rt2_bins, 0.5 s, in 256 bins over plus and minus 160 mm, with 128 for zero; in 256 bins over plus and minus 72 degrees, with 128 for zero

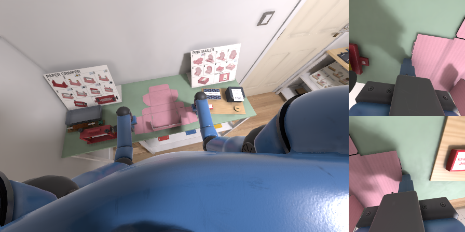R 478 -289 813, 0 -7 -100, 0 -100 7, 0. L 476 225 813, 0 7 -100, 1 -100 -7, 0. Base. Camera 88 -13 1668, 42 -10 -90, -22 -97 0

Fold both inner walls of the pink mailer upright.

0 128 131 145 130 128 128 255 128 124 144 126 128 128 255 128 128 128
